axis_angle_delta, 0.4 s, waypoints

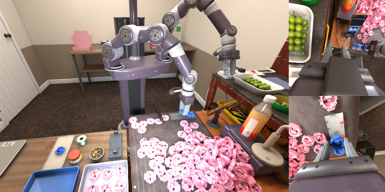R 426 127 797, 0 0 -100, -96 29 0, 46. L 467 374 1017, 48 -14 -87, -27 -96 1, 30. Base. Camera 889 -354 1303, -76 35 -54, 42 91 0

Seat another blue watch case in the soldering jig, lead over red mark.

right position: 0.0 0.0 -0.2; rotation: 0.81 -0.43 -0.40 0.3; gripper: 4.4
left position: 0.0 0.0 0.0; rotation: 0.84 -0.53 -0.13 0.1
base: 0.0 0.0 0.0
